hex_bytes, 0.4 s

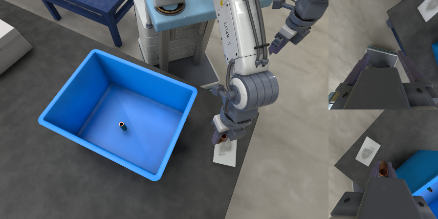R 171 509 108, 4 99 -16, -97 0 -26, 19. L 380 488 407, 0 100 0, -79 0 -61, 80. Camera 714, 0 93 38, 100 0 0

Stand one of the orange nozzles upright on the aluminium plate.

8CE566BD88228086EEFFF800800800800800800000
